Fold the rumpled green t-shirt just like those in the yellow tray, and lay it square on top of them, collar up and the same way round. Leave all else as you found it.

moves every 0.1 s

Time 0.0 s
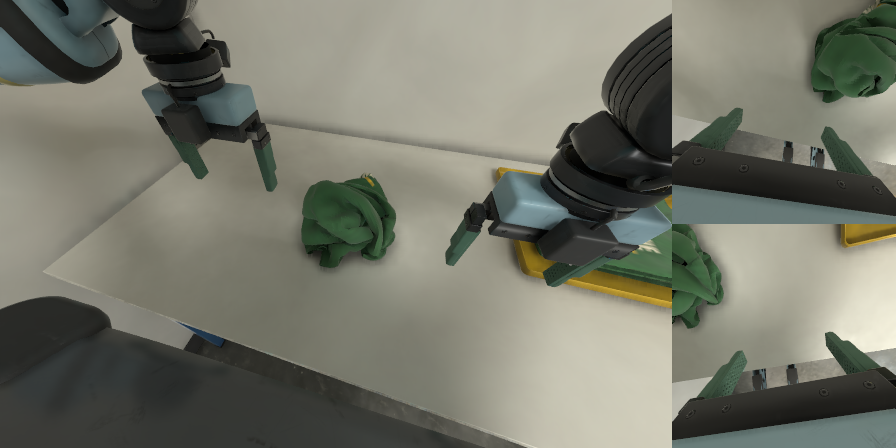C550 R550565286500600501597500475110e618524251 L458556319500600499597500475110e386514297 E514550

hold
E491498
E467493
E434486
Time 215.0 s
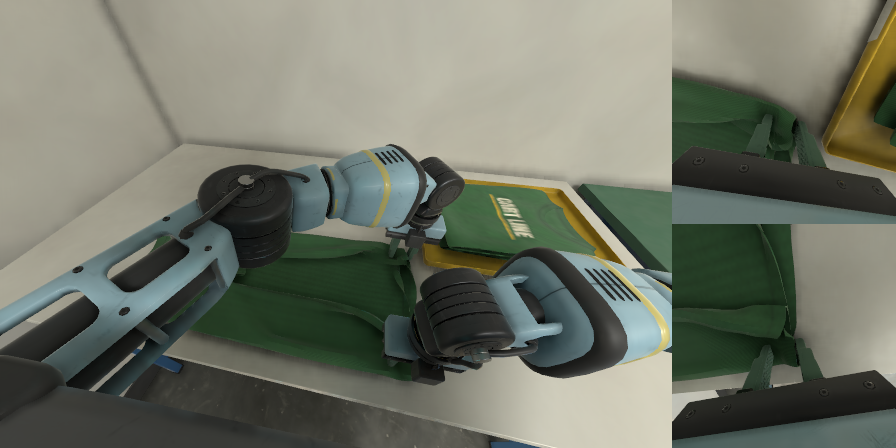C546 R526612276492600502598508484033e607559270 L536613332493600501598508484032e472546299 E509546

R501503500500500499497 L501502500500500500497
hold
R502503499499500499497 L501502500500500499497
hold
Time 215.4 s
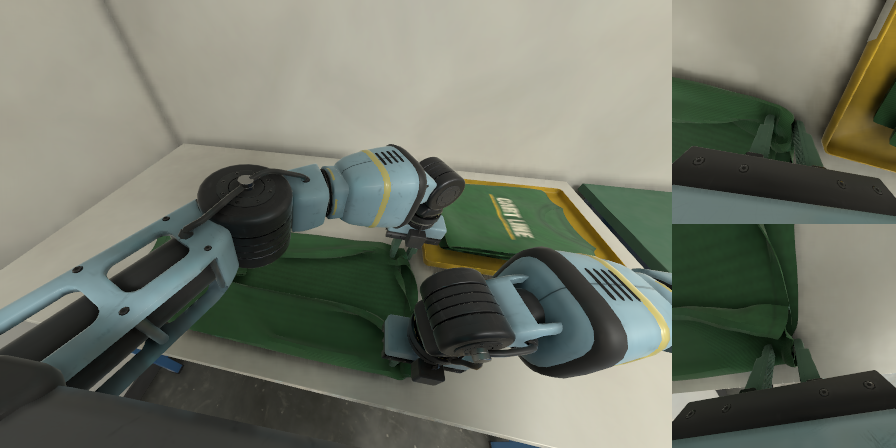C546 R526612276492600502598508484028e607559270 L536613332493600501598508484027e472546299 E509546

R501503500500500499497 L500502500500500500497
hold
R502503500499500499497 L501502500500500500497
hold
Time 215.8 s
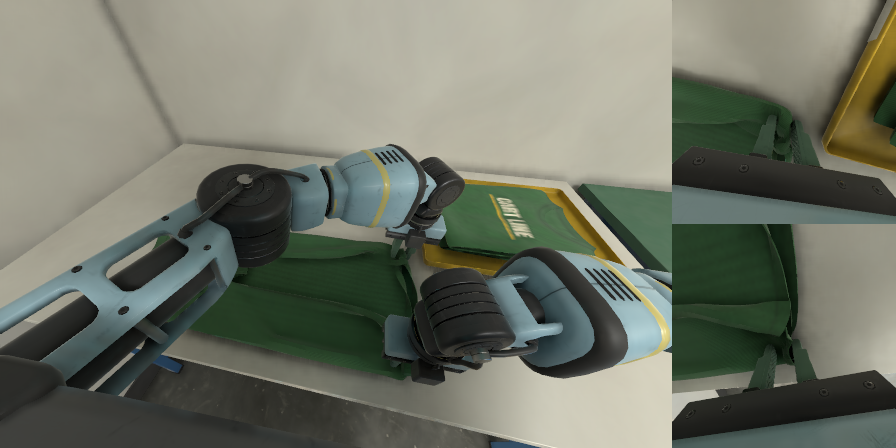C546 R526612276492600501598508484023e607559270 L536613332492600502598508484022e472546299 E509546

R501503500500500499497 L501502500499500499497
hold
R502503500499500499497 L500502500500500500497
hold
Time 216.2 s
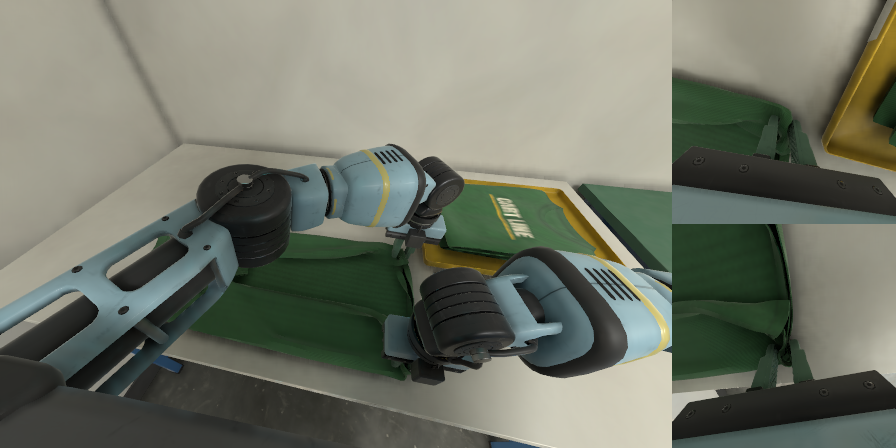C546 R526612276492600501598508484018e607559270 L536613332493600501598508484017e472546299 E509546

R502503500500500499497 L501502500500500500497
hold
R501503499499500499497 L501502500500500499497
hold
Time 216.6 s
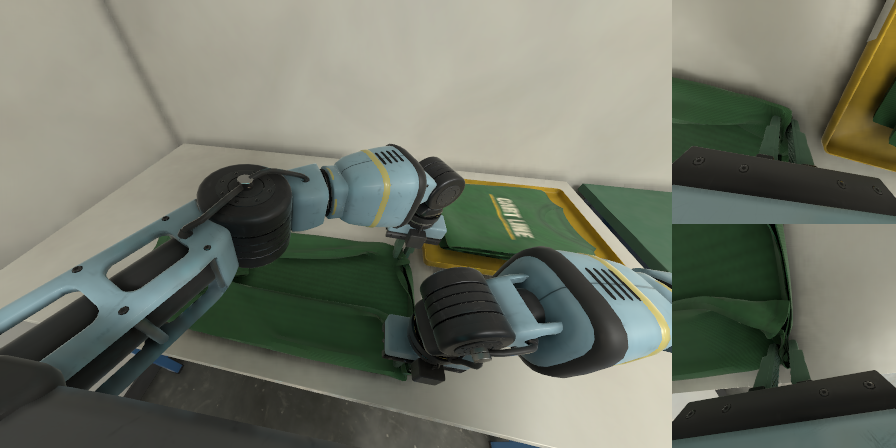C546 R526612276493600501598508484014e607559270 L537613332493600501599507484012e472546299 E509546

R501503500500500499497 L500502500500500500497
hold
L500502500500500500497
hold
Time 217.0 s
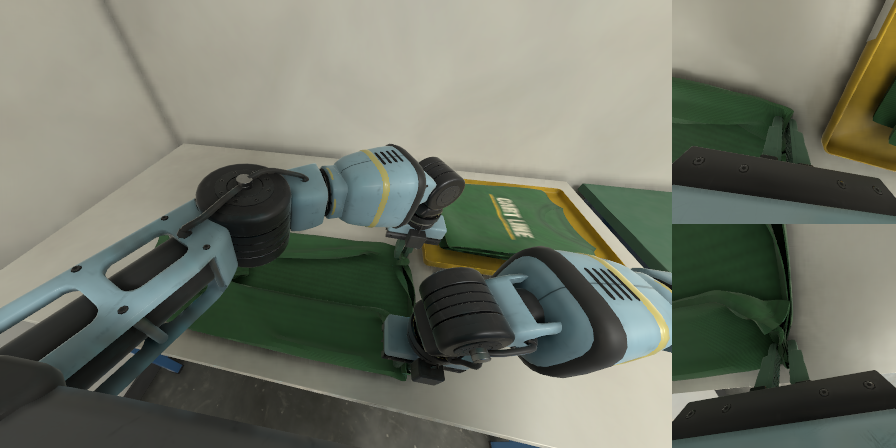C546 R526612276493600502598507484013e607559270 L537613332493600502599507484007e471546299 E509546

hold
hold
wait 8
R500497500499500500496 L499496501499500499497
R499490500 L497489501
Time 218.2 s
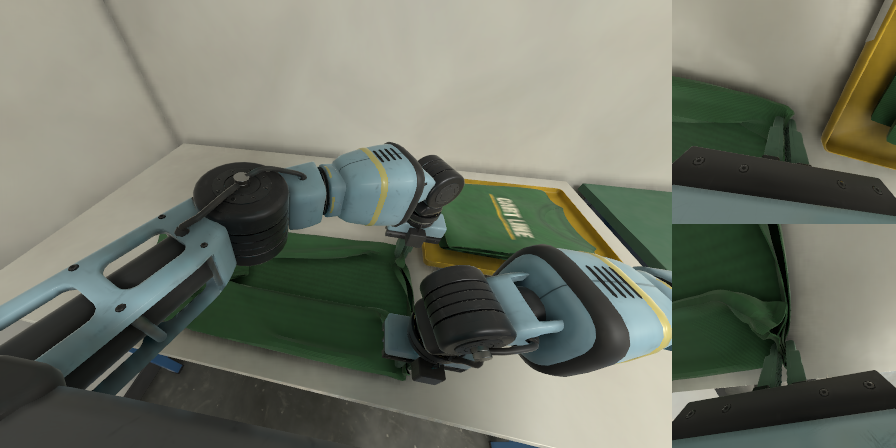C546 R526610275493600501598507484008e607559270 L536611332494600501599507484004e471546300 E509546

R497484501500500500497 L495483502500500498500
R495479502 L494479501500500497500
R494475502 L492475502499500497500e484483506
R492473502500500501500 L492474502499500496500
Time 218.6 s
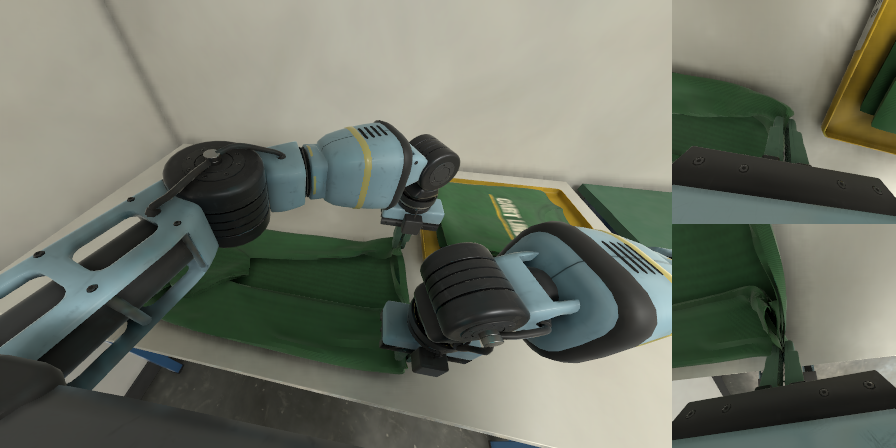C546 R523601276492600502598508484005e605554273 L533602333498600501599502484004e465541303 E509546

R491472503500500502497 L490472503499500495500
R489472503500500503500 L488471502499500495500
R487470503500500503500 L487469503499500495500
R486470503500500503505e489482508 L486470503499500495500
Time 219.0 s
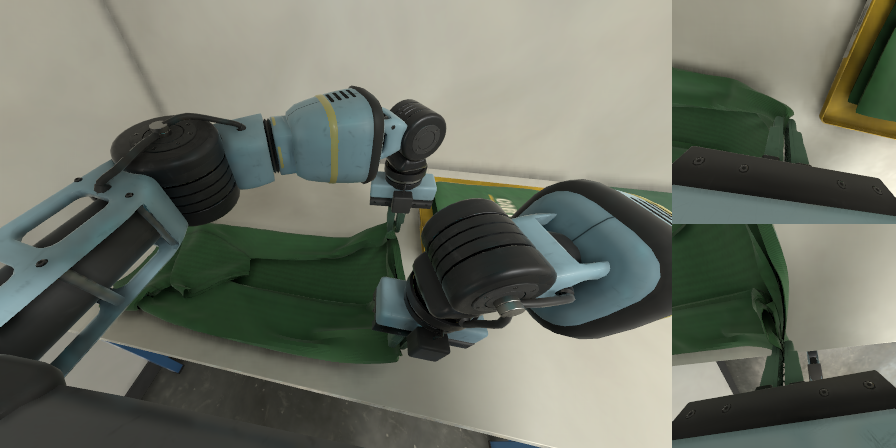C546 R518588278488599502598512484004e602548276 L528589334506600500599494484004e455535306 E509546

R485471504501500503500e488482508 L484471504499500494500
R484472504501500503500e488483507 L483472504499500495500e475486504
R482473504500500503500 L482473504499500496500e476486502
R482475504500500503500 L482475503499500496500
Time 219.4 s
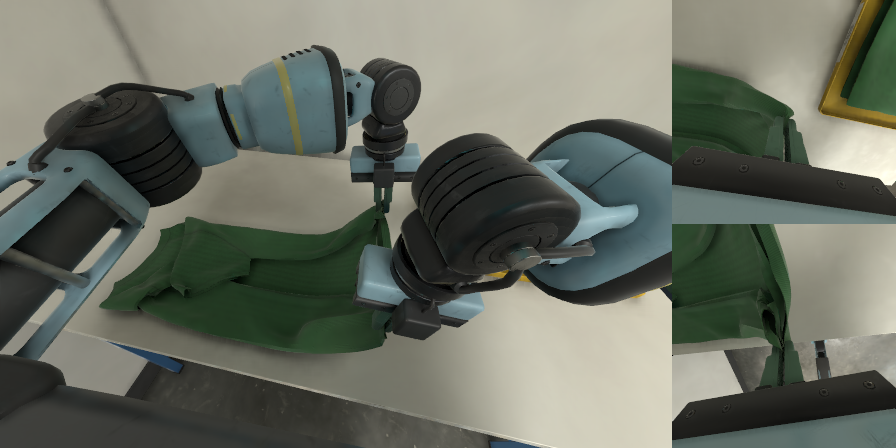C546 R511576279484599502597516484004e596540279 L520577336513599499598487484004e444529307 E509546

R482478504 L481478504499500496500
R482479504501500502500 L481479504499500496500
R482482504501500502500 L482481504499500497500
R483484504500500502500 L484483503499500498500
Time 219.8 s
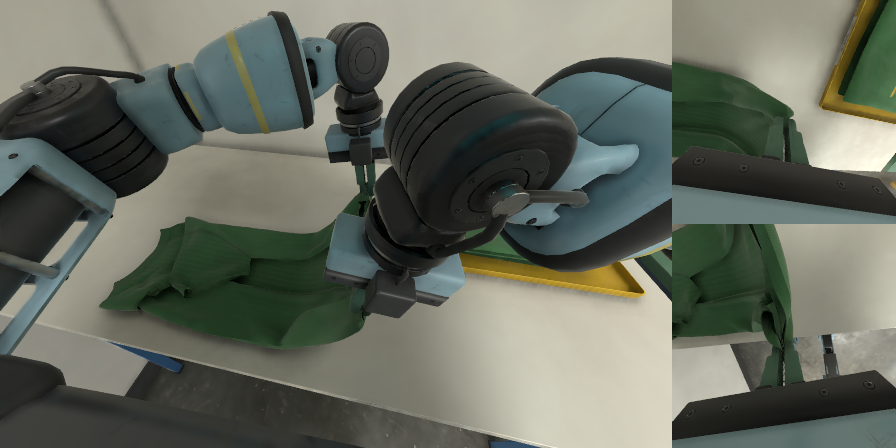C546 R503567281482598503597519485004e589535283 L512567338518598497597482485004e434526308 E509546

R486487503500500502500 L486487502499500498500
R489490502501500502500 L488490502500500498500
R493494501 L494495502
L498498501
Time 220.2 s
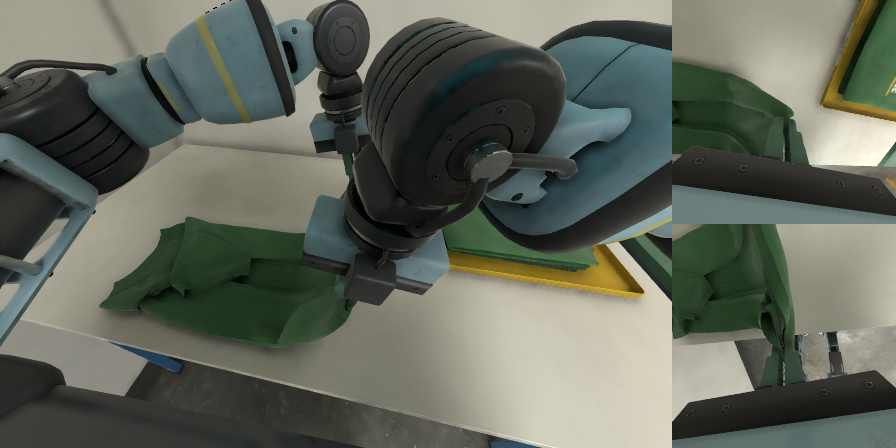C546 R499564282480598504597521485004e584532284 L508564339520598497597480485004e429525307 E509546

hold
hold
hold
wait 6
B500501500
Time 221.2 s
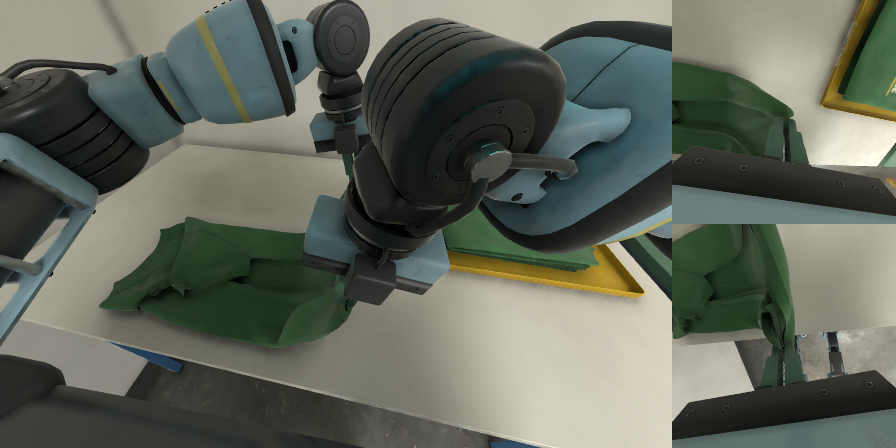C546 R499564282480598504597521485004e584532284 L508564339520598497597480485004e429525307 E509546

B500504500
B500508500
B500511500
B500514500
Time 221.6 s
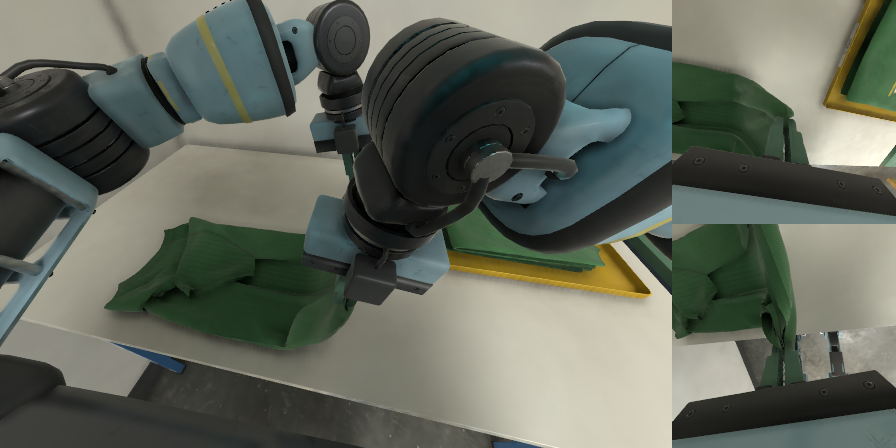C546 R499564282480598504597521485004e585532284 L508564339520598497597480485004e430525307 E509546

B501518500
B501521500
R499500501 B500523500
B500526500
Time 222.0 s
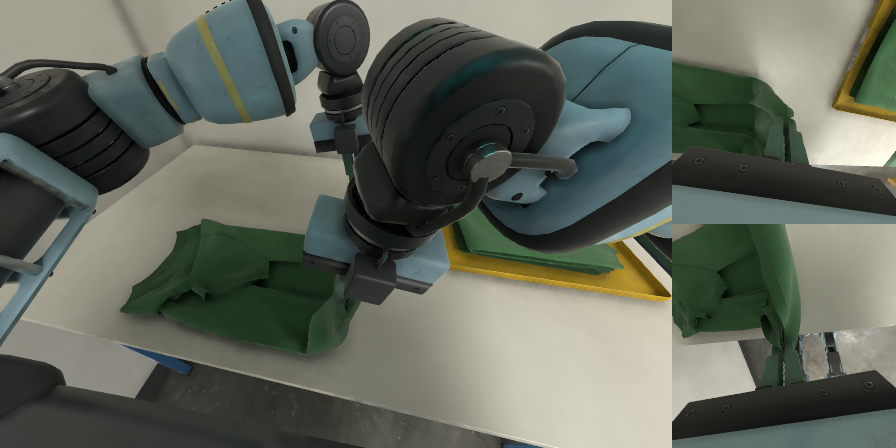C546 R499564282480598503597521485004e586532284 L508564339520598497597480485004e430525307 E509546

B500529499
B500531499
B500533500
B500535500
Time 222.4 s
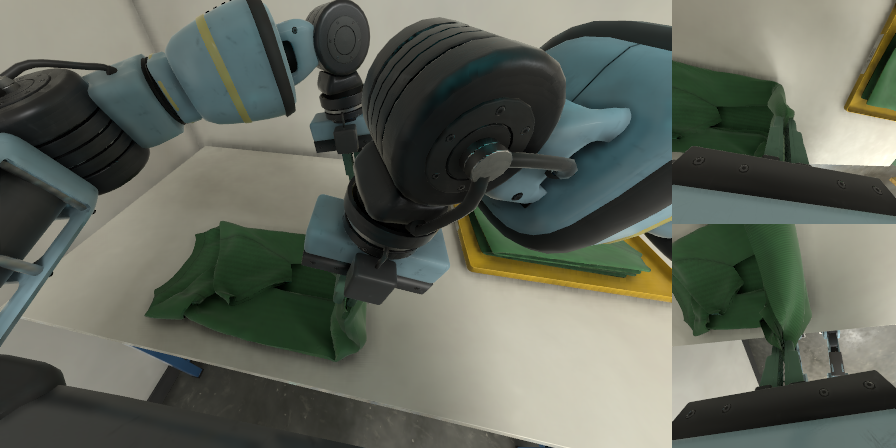C546 R499564282480598504597521485004e586532284 L508564339520598497597480485004e431525307 E509546

B501536500
B501537500
B500537500
B500538499
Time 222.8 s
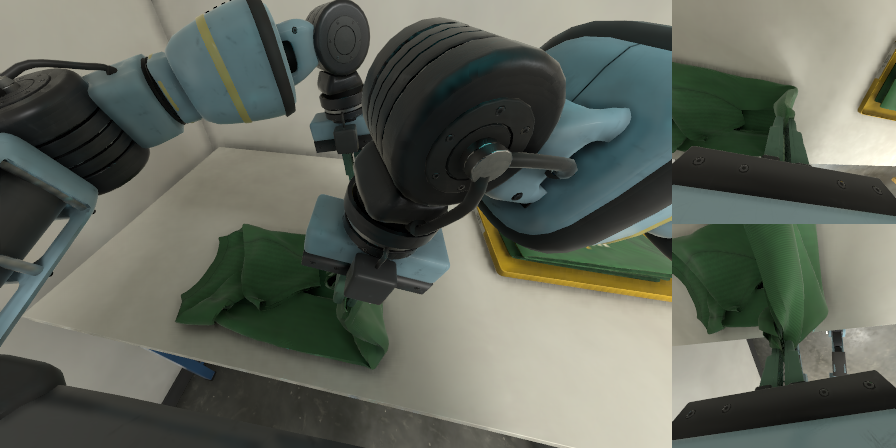C546 R499564282480598503597521485004e587532283 L508564339520598497597480485004e431525307 E509546

B500538499
B500538500
B500537500
B501536500
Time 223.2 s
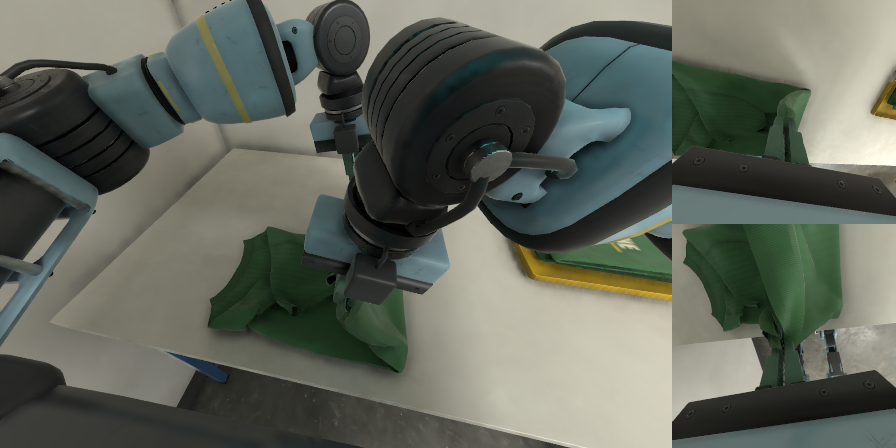C546 R499564282480598504597521485004e587532284 L508564339520598497597480485004e431525307 E509546

B501534500
B500533500
B500531500
B500529499
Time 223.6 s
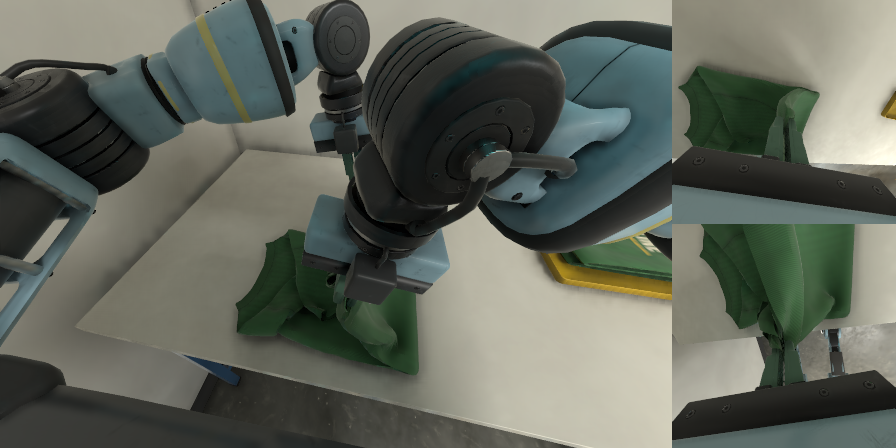C546 R499564282480598504597521485004e586532284 L508564339520598497597480485004e431525307 E509546

B500526499
B500523500
B501521500
B501518500
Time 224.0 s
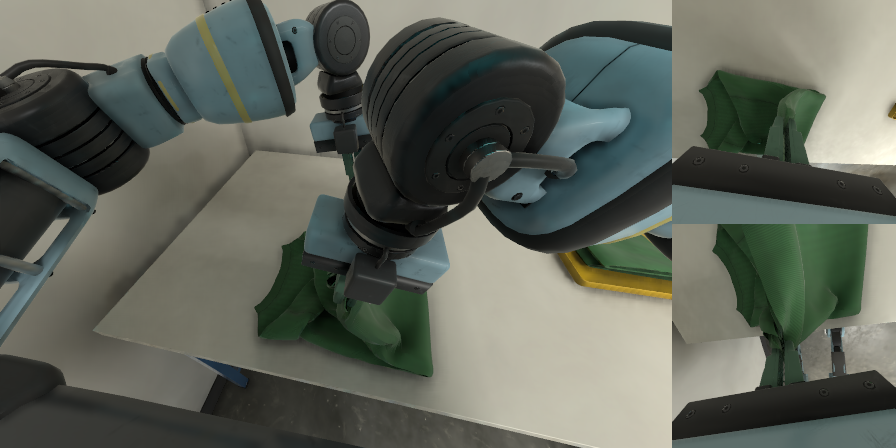C546 R499564282480598504597521485004e585532284 L508564339520598497597480485004e430525307 E509546

B500514500
B500511500
B500507500
B500504500
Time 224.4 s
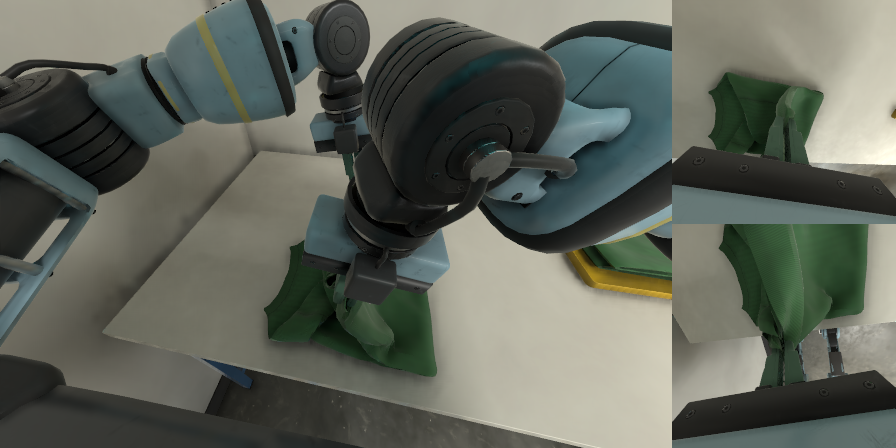C546 R499564282480598504597521485004e585532284 L508564339520598497597480485004e430525307 E509546

hold
hold
hold
hold
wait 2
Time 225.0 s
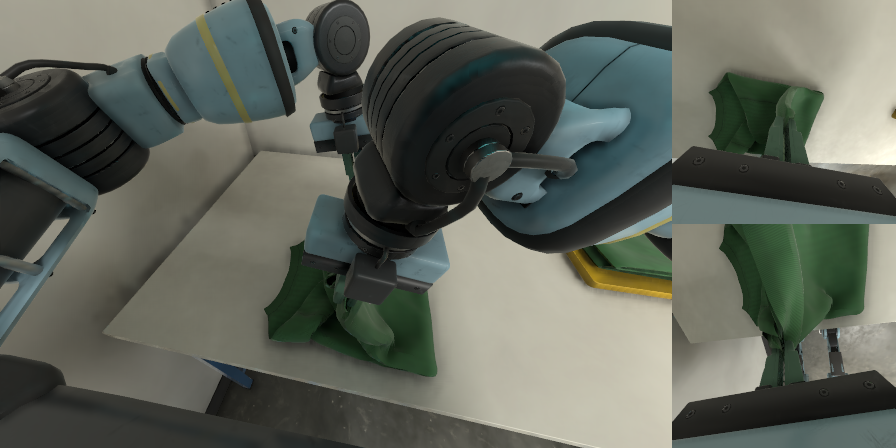C546 R499564282480598504597521485004e584532284 L508564339520598497597480485004e429525307 E509546

hold
hold
R495504501500500499500 L495504501
R489508502 L489508501500500501500
R484511502500500498500 L484511502
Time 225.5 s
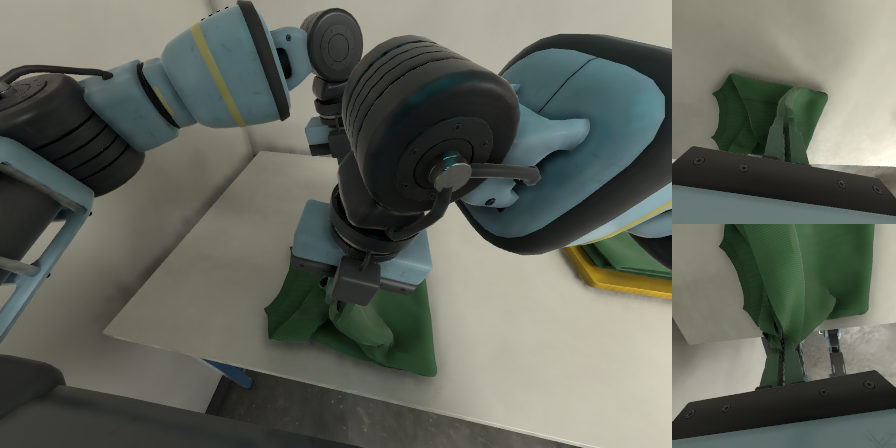C546 R496566282481598503597519485004e582533285 L505566339519598497597481485004e427526307 E509546

R482513502500500497500 L481514503500500502500
R480516503499500497500 L480517503500500502500
R480519503499500497500 L480518503500500502500
R480521503500500497500 L480521503500500502500
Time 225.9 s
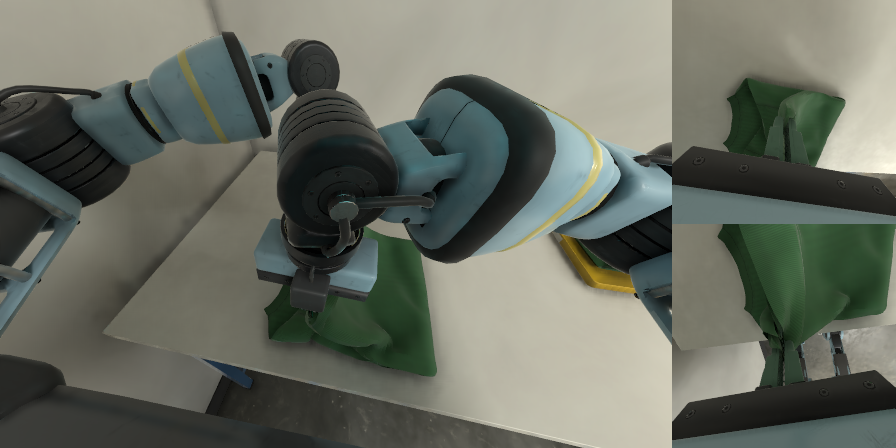C546 R487574283486599502598514484004e572534288 L496574340516599497597484485004e420530307 E509546

R480522503500499496500 L481522503501500502500
R482523503499499496500 L482524503500500502500e486507498
R484524503499500495500 L483525503
R486524503500500495500 L486524503
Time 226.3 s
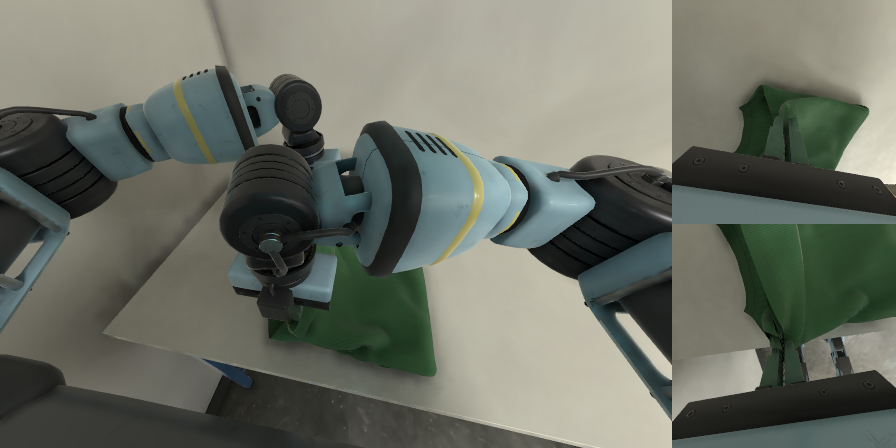C546 R479584285494600501599506485004e561538289 L488585342514599497598486485004e414534307 E509546

R487524502500500495500 L487525502
R489523502500500495500 L489524502501500500500
R491521502499500495500 L491522502
R493518502499500496500 L493518502
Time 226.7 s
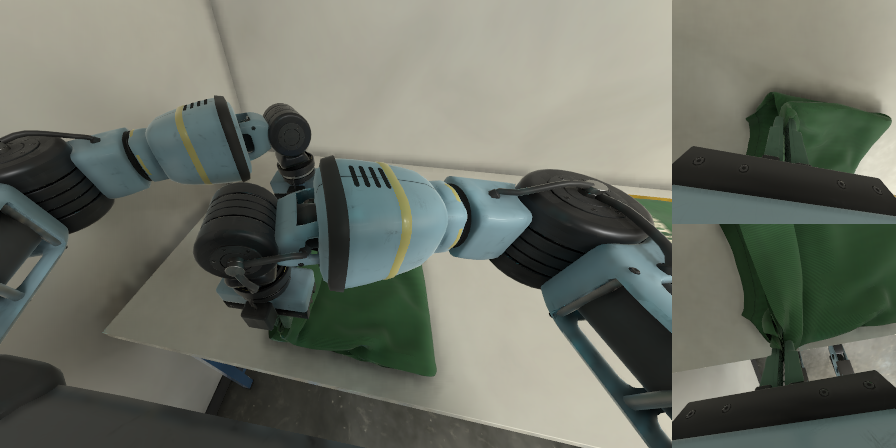C546 R475594286501600499599499485004e552542289 L484595343514599498598486484004e409540306 E509546

R496515502500500497500 L495515502
R498508501 L498508501
hold
R500500499
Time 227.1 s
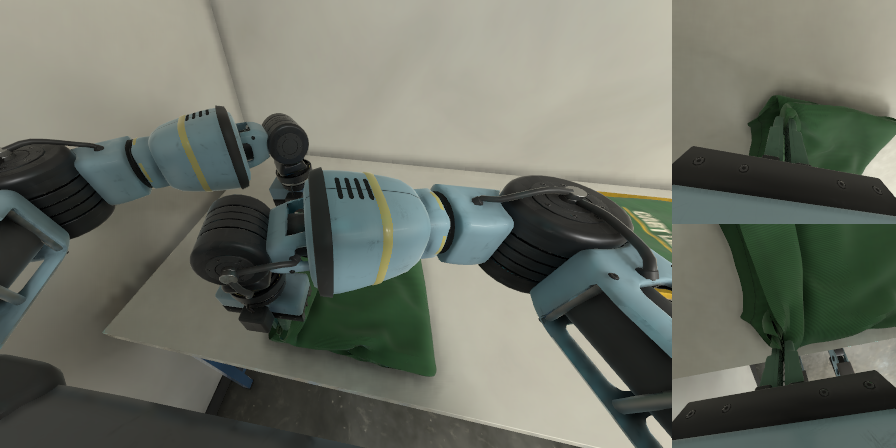C546 R474597286503600500599497485004e550543289 L483598343514599498598486484004e408542306 E509546

hold
R500500500
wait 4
R500501500 L500501500
Re499496499 Le501496500
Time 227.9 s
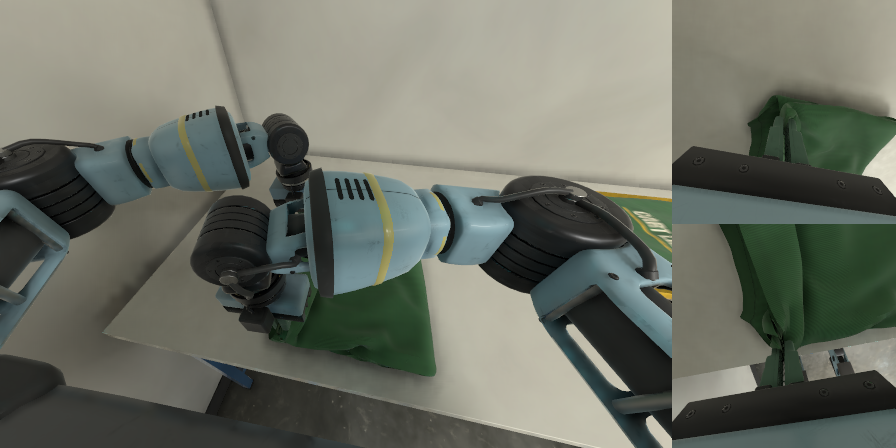C546 R474598286503600500599497485004e550544289 L483598343514599498598486484004e408542306 E509546

Re499494499 L500501500e502493499
R500501500e499493498 Le502493499
Re499493497 Le502493498
Re499490497 L500501500e503490498
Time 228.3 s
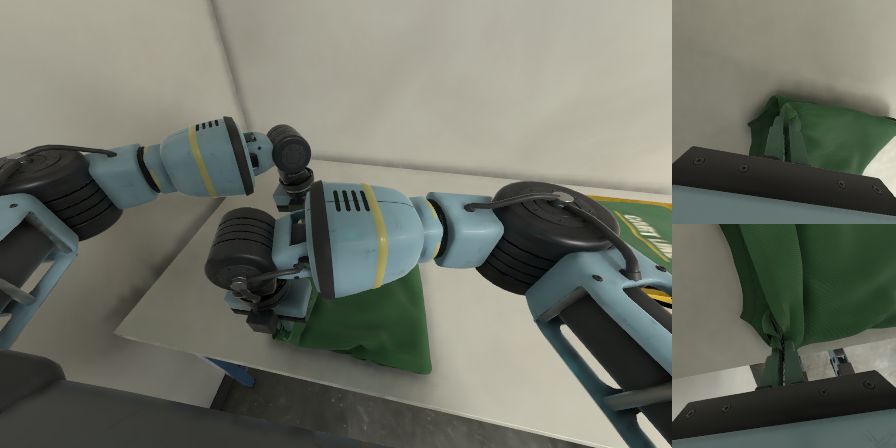C546 R474604288503600500599497485004e550547290 L483605345514599498598486484004e409545307 E509546

Re499489496 Le503489498
Re499489496 Le504490497
Re499488495 Le504488496
Re499488495 L500501500e505489496
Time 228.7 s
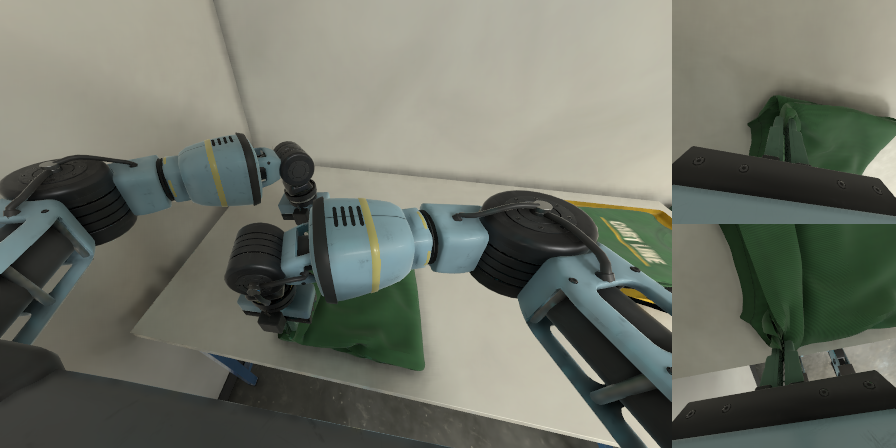C546 R474613292503600500599497485004e550551291 L484614348514599498598486484004e411549309 E509546

R500500499e498489495 L500500500e505490497
R501500499e499491496 L500500500e504492497
R500499500e499493496 L500499500e503493497
Re499495498 L500498500
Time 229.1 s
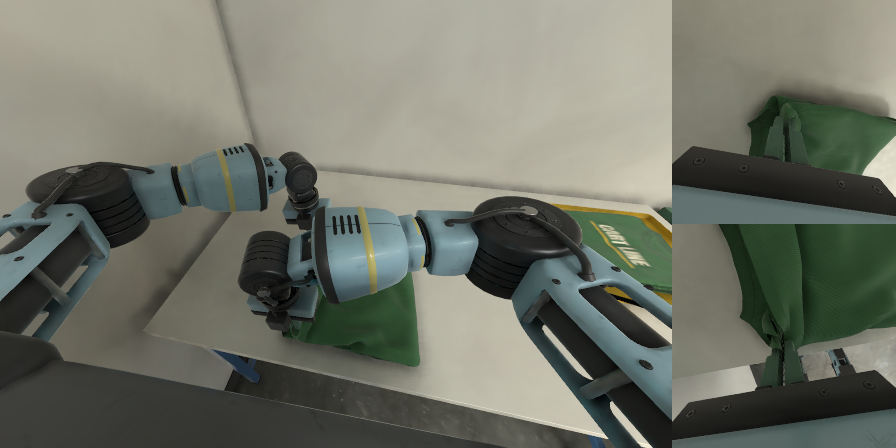C546 R475620295503600500599497485004e550553292 L484620351514599498598486484004e414552310 E509546

R500499500 L500499500
hold
hold
hold
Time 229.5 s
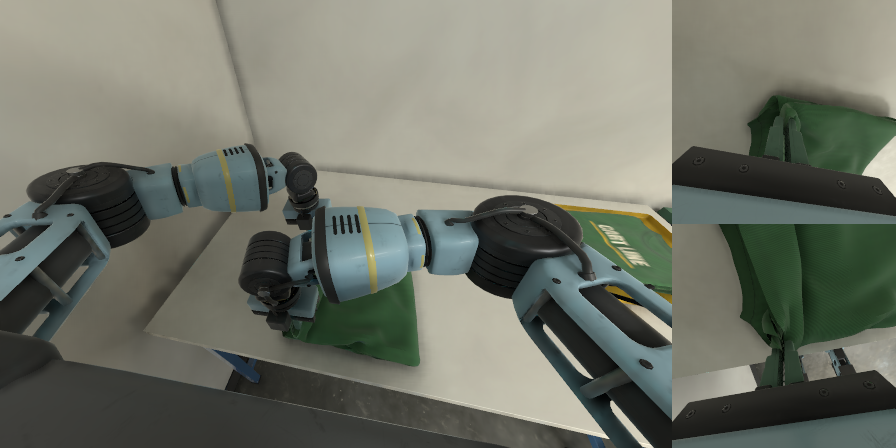C546 R475619294503600500599497485004e550552292 L484620351514599498598486484004e414552310 E509546

hold
hold
R497503502500500499500 L500502500
R495506503500500498500 L500505501
R494509503499500497500 L500508501
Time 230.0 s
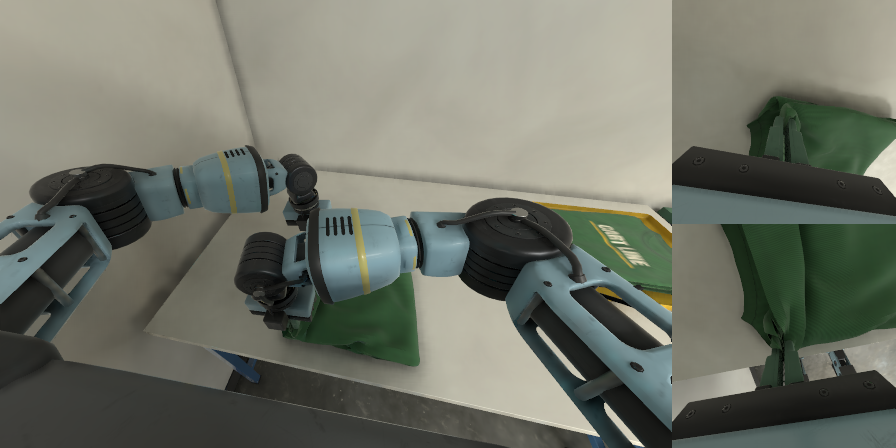C546 R474621295505600499599495485004e548553292 L484622351514599498598486485004e414552310 E509546

R494510504500500497500 L500510501
R496511504500500497500 L500511501
R499512503500501497500 L500512500500499500500
R502512502500500497500 L503512500
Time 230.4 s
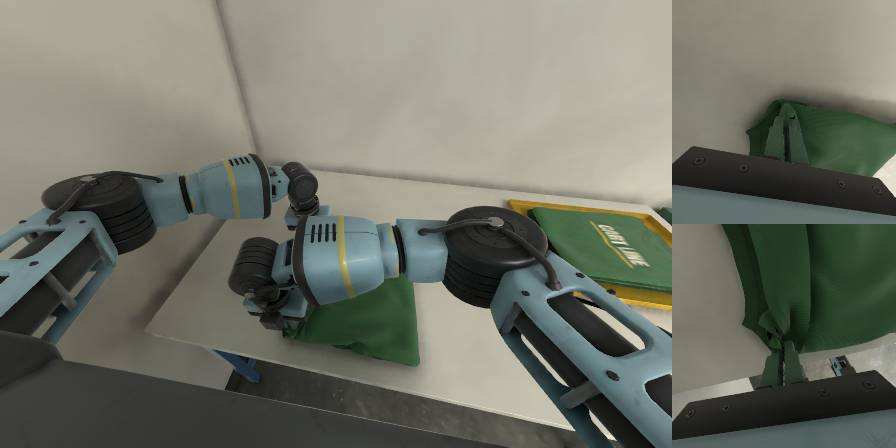C546 R472627297510600498598490484004e543556291 L484627351514599498598486485004e415555310 E509546

R504511501500500496500 L506511499
R504508500499500497500 L506509499
R504506500499500498500 L505507499
R503504500500500498500 L503504500
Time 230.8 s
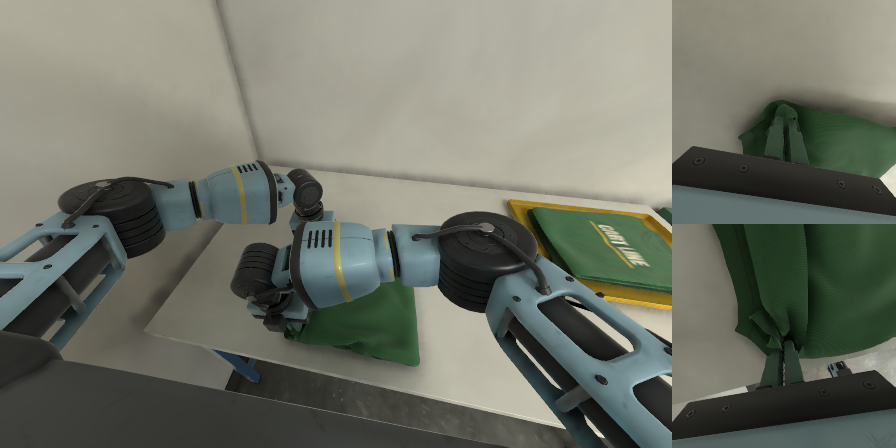C546 R474630297514599498598486485004e541557290 L487631351514599498598486485004e417557310 E509546

hold
R500500500 L500500500
hold
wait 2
Re503510498
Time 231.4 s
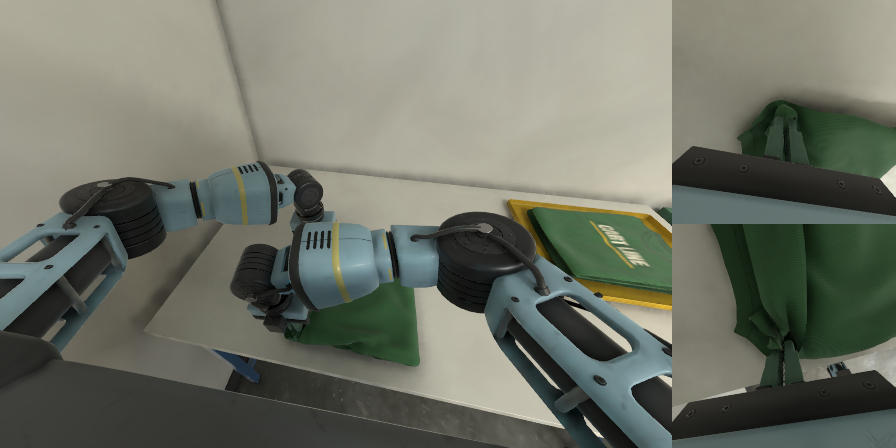C546 R474630297514599498598485485004e541557290 L487631351514599498598486485004e417558310 E509546

Re504520496
Re504523495
R500501499e503523495
R498501500500500500540e500519495 L499500500500500500540
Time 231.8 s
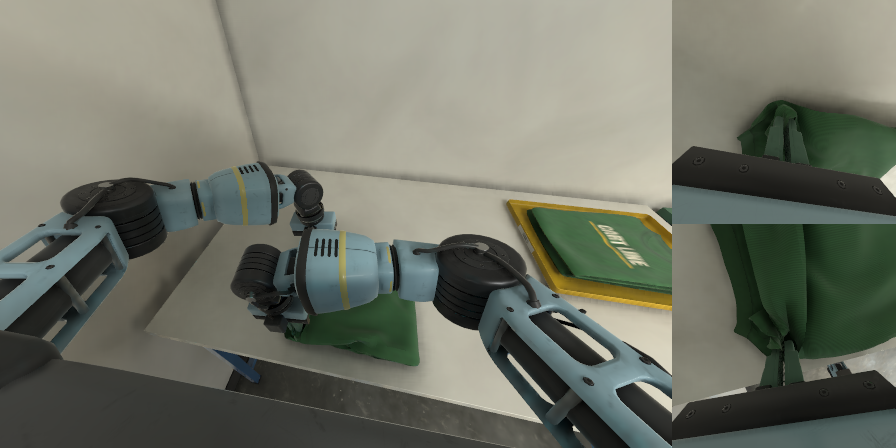C546 R474630297514599498598486485004e543567289 L487631351514599498598486485004e417558310 E509546

R495500501500500500540e496510496 L496500501500500500540
R492499501500500500540 L492500502500500500540
R490500501500500500535 L490500502500500500530
R489500501 L489500501
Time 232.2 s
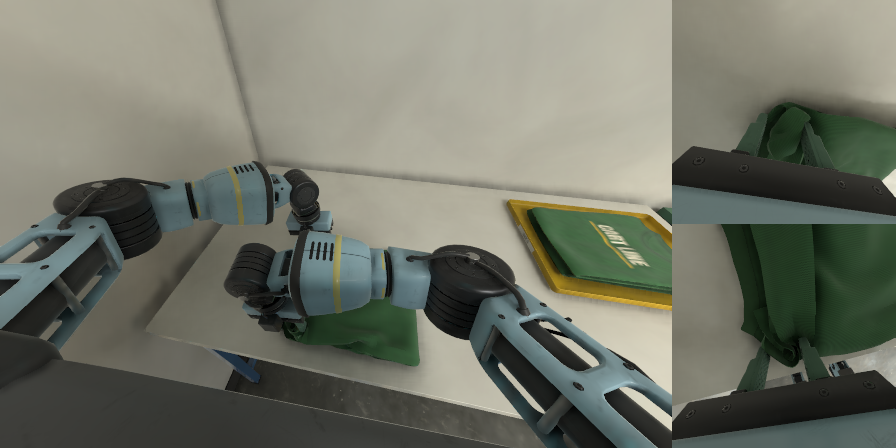C546 R471630297514599497598486485049e540569287 L484631352514599498598486485054e415558310 E509546

R491500502 L490500501
R493500501 L493500501
L497500501
R499500500
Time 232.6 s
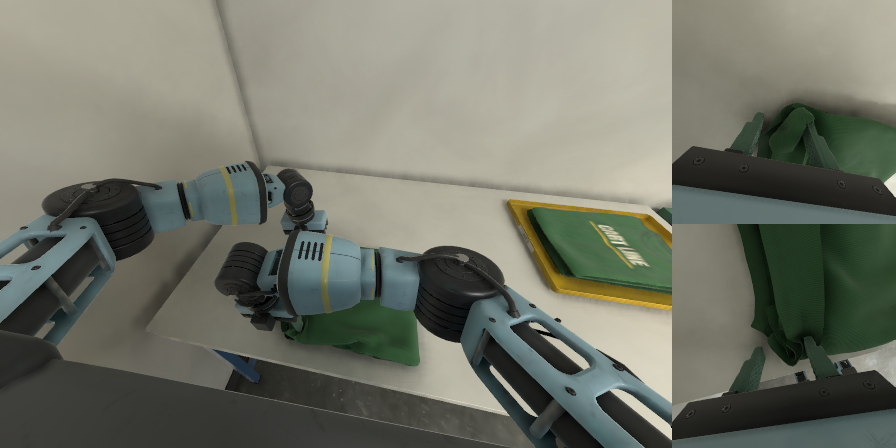C546 R468630298514599497598486485055e537569286 L481631352514599498598486485055e413558309 E509546

hold
hold
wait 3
R500505501 L501505499
R501510501 L501509497e502501500
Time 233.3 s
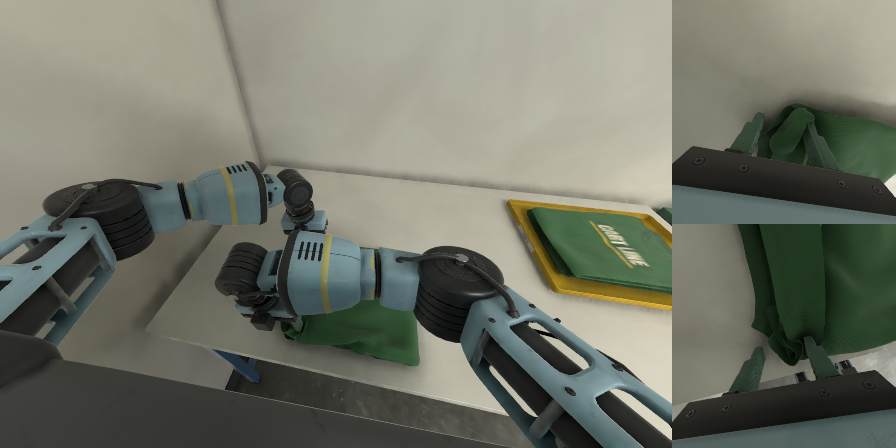C546 R468631298514599497598486484055e536569286 L481632352514599498598486485055e413558309 E509546

R501512500 L501512497
R501510500 L501510497
R500507500 L501508497
hold
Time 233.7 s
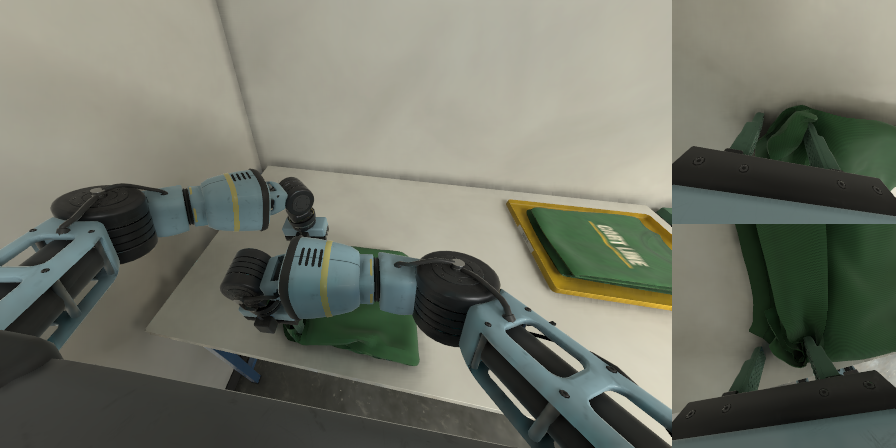C546 R468635298514599498598486484055e536571286 L481636351514599498598486485055e413560309 E509546

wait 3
L499501500
hold
R504503500500500499497 L503501500500500501497
R510503499 L509501499
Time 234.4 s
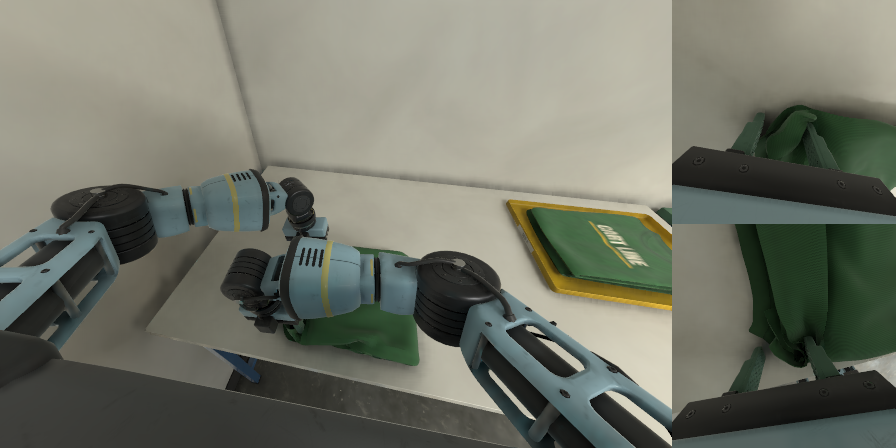C546 R468635298514599498598486484055e537571286 L482636351514599498598486485052e414560309 E509546

R513502498 L511500498500500501497
R512502499500500499497 L510500498
R508502499 L506500499500500500497
R504502500500500500497
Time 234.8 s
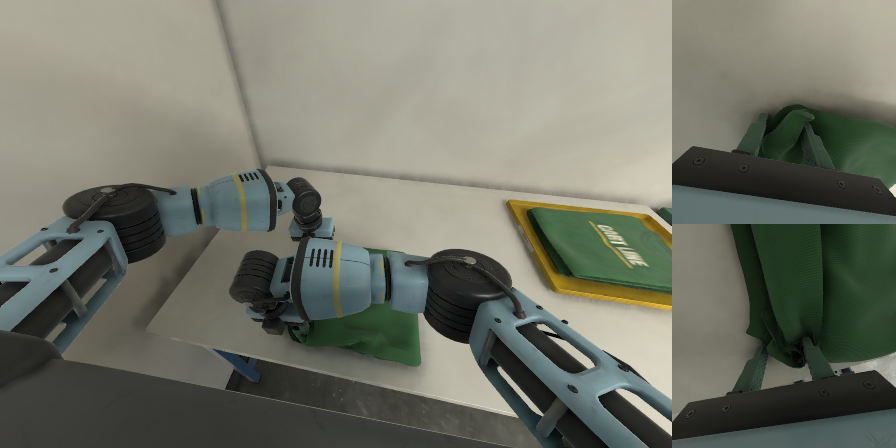C546 R472635298514599498598486485049e540571287 L485636350514599498598486486046e416560310 E509546

L501501500500501500497
R501501500499500499497
L500501500499500501497
R500502500500500500497
